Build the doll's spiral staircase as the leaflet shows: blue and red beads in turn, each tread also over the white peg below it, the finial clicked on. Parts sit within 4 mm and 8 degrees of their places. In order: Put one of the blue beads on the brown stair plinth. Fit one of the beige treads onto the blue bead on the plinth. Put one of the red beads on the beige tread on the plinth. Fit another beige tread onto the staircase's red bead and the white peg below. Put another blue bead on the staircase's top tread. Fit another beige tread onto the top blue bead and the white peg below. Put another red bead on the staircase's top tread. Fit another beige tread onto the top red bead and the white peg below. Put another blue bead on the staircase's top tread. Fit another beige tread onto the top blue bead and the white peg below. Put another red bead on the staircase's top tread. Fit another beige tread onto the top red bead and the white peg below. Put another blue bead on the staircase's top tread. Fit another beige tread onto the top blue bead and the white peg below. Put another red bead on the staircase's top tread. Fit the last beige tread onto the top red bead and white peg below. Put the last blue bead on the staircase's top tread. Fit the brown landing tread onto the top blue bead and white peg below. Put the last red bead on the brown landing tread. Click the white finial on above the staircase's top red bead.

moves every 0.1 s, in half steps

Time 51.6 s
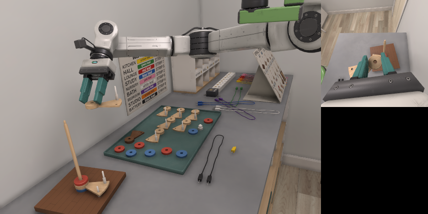C522 R442557408482572433404501527038e533532463

R431496433502482501500
R445504448502488501500
R462510466
R477508479
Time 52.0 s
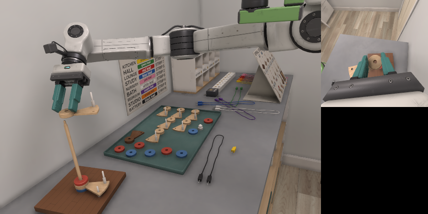C522 R431557397489572432401500517038e518528447

R489504491
R497502498499500502500
hold
hold
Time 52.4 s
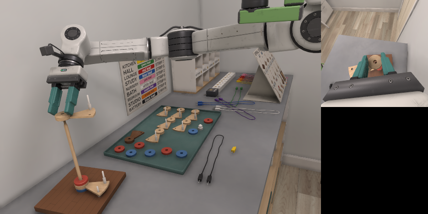C522 R429558395488572432401500517038e517528446

hold
R500510500
R500522500
R500530500
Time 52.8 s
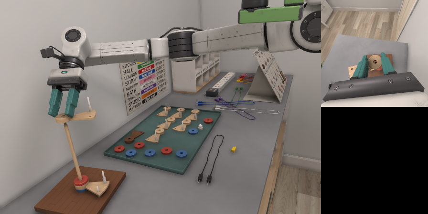C522 R428560395488572432401500517038e517530446

R500534500
R500548500
R500562500
R500576500
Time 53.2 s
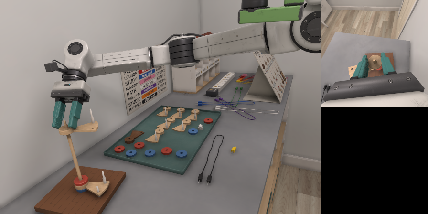C522 R428569395488572431401500517038e518535445

R500584500
R500590500
R502590501
R502584501
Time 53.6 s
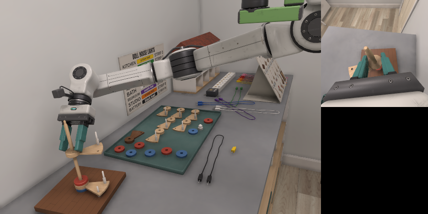C522 R428587395488572431401500517038e518544441

R502574501
R500554500
R500536500
R502516501
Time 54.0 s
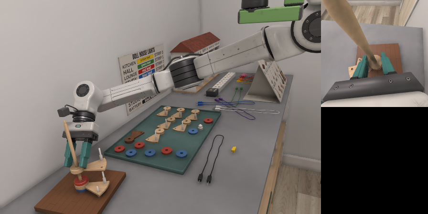C522 R428602395488572431401500517038e518550437

hold
hold
R500500500
R500504500
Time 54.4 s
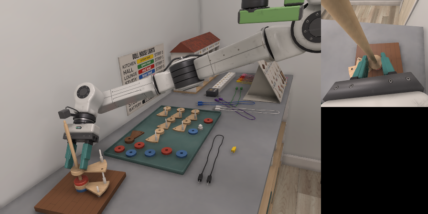C522 R428603395488572431401499517038e518550437

R500508500
R502510501
R502510501
R500510500501498498500
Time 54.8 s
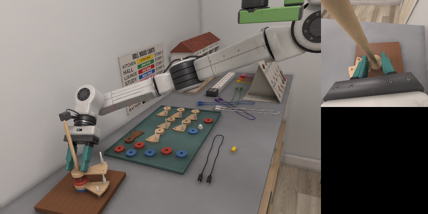C522 R429605395488572431401499517038e518551436

R500510500
R500508500500500500500
R500508500
R500510500500502500500
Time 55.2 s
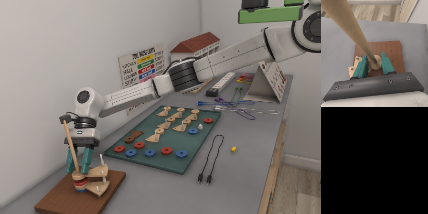C522 R428607395488572431401500517038e517552435

R500510500
R500510500
R500510500500500500514
hold
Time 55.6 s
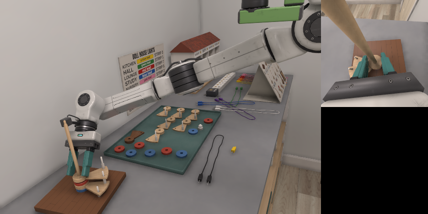C522 R428610395488572431402500517038e517553434

hold
hold
hold
hold
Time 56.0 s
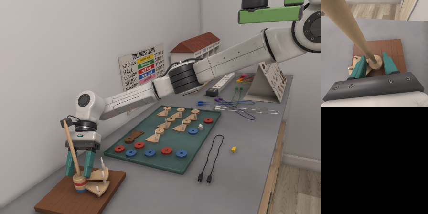C522 R428610395488572431402500517051e517553433

hold
hold
R503484514
R508468533500502500500
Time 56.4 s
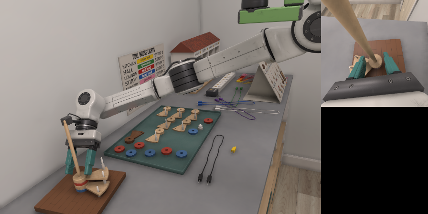C522 R429608397488572432402500517052e517552434

R516450556500506500500
R524444573500510500500
R537448587500522500500
R550464592500532500500
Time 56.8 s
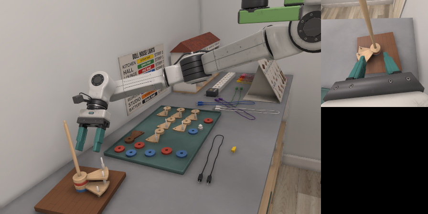C522 R435597413479572434405500530052e527550450

R560482594500540500500
R567498591498546499500
R569514588498548499500
R568528580500548500500
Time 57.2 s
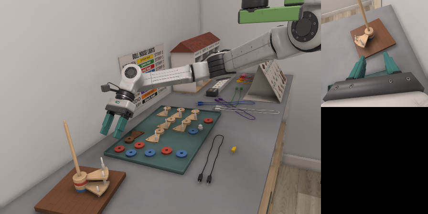C522 R449598433458572445420500560052e553554468

R561538566500542500500
R552542554500532500500
R533540534500520500500
R518534517500510500500
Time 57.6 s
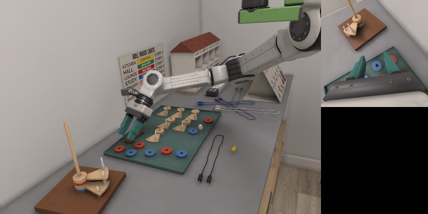C522 R459607443447572455435500576052e572560472

R506520506500504500500
hold
hold
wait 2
R500518500
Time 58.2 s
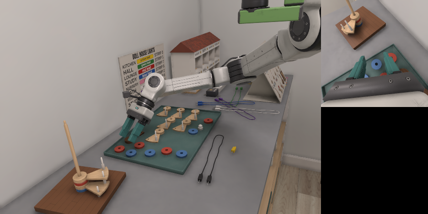C522 R459608443447572456436500577052e573562472

R501538498
R501554498
R500558500
R502552501
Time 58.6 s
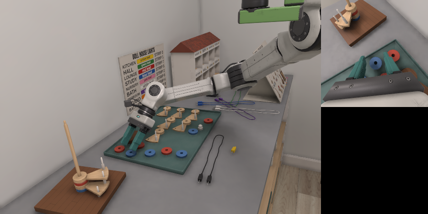C522 R459619443447572455436500577052e572567468

R503536499
R500516500
hold
hold
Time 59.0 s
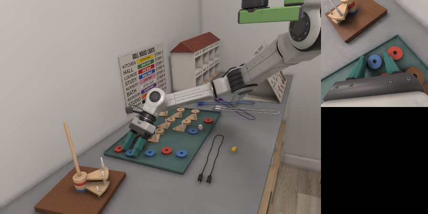C522 R459624443447572455436500577052e572569467

R501498498500500500479
hold
R500500500
hold
hold
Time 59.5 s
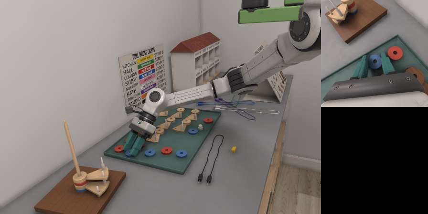C522 R459624443447572455436500577038e572569467

hold
hold
R500500500500500500492
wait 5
R500474500
R501444498
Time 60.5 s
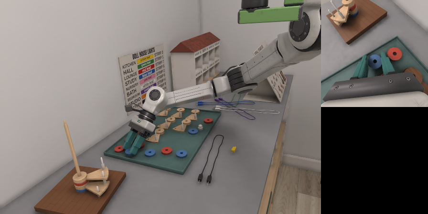C522 R459620443446572455436500577038e572569467

R498412496500502500500
R493390489
R486378480500504500500
R479378469500508500500
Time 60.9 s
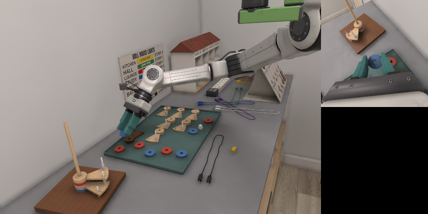C522 R457597440445572457438499579038e572557474

R472382460500510500500
R466386452498510499500
R461392444500512500500
R456400434500512500500
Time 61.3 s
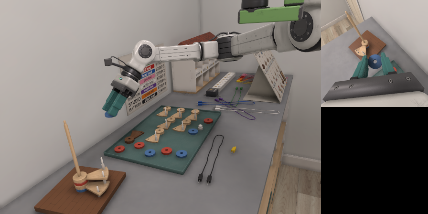C522 R449573429442572462445500584038e563540478

R447412424499512502500e428436485
R441428416499510502500
R436448408500510500500
R434466407500508500500
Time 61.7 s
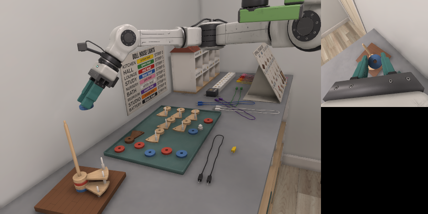C522 R436559410440572466451500587038e545527472

R444486415499506502500
R455500431
R469508454
R481508473
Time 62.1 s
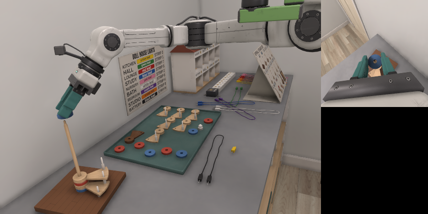C522 R427559397439572467453500588038e532523463

R491504488
hold
hold
hold
hold
